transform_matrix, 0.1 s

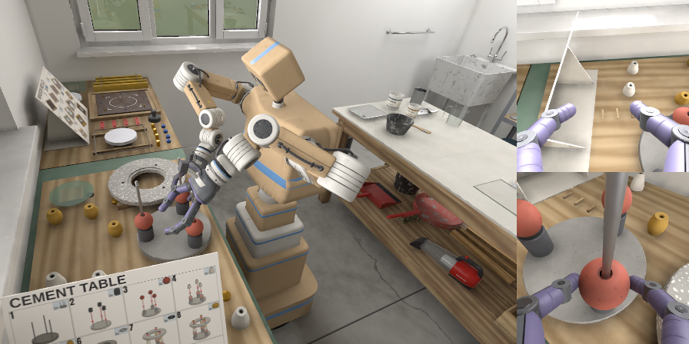R 413 66 901, 60 47 -64, 61 -79 -1, 50, tips 0 -32 146, 0 34 146. L 511 376 1105, 77 -1 -64, -1 -100 0, 60, tips 0 38 146, 0 -38 146. Base. Camera 571 923 1634, -38 -72 -59, -91 41 8
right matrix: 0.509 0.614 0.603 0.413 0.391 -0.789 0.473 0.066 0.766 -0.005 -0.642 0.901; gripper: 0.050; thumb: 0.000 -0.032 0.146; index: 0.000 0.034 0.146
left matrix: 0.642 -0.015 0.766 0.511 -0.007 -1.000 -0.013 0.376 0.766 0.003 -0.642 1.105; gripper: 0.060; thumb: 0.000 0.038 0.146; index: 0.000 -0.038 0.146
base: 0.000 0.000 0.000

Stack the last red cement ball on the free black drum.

right matrix: 0.510 0.614 0.602 0.413 0.393 -0.789 0.472 0.065 0.765 -0.005 -0.644 0.901; gripper: 0.051; thumb: 0.000 -0.034 0.146; index: 0.000 0.037 0.146
left matrix: 0.643 -0.015 0.766 0.511 -0.008 -1.000 -0.013 0.376 0.766 0.002 -0.643 1.105; thumb: 0.000 0.039 0.146; index: 0.000 -0.039 0.146
